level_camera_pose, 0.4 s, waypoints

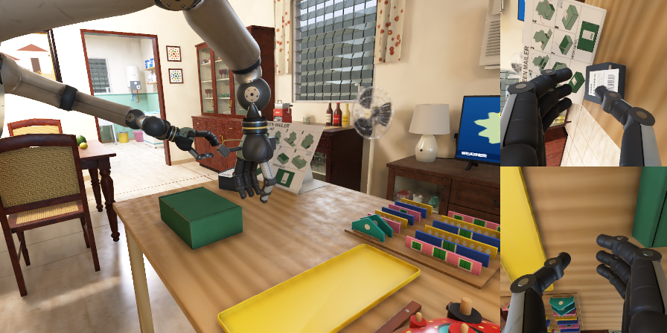R 8 238 664, 0 100 -1, -57 0 82, 33, tips 0 -27 145, 23 25 146, 0 24 146, -23 25 146. L -161 212 1130, 82 45 36, -29 86 -41, 30, tips 0 24 145, 23 -23 146, 0 -23 147, -23 -23 147. Base. Camera 411, -1 25 97, 100 4 0
R502559416500600499443500582033t500500500i500500500m500500500r500500500 L460553533582545536471586459030t500500500i500500500m500500500r500500500 B500500500

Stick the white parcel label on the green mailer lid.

R502559416500600499443500582034t500499500 L464579534586528542481595475029
